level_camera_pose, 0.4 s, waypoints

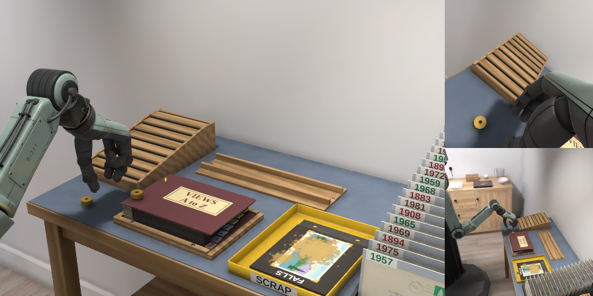R -251 591 1183, 1 100 0, 51 0 86, 36, tips 19 28 149, 31 84 149, 8 84 150, -14 48 80. Base. Camera 666, -1 41 91, 100 2 0
R437648546501600500551500586036t500500500i500500500m500500500r500500500 B500500500

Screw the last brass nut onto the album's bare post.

R426656551500600500535500594037t499500500m500501500
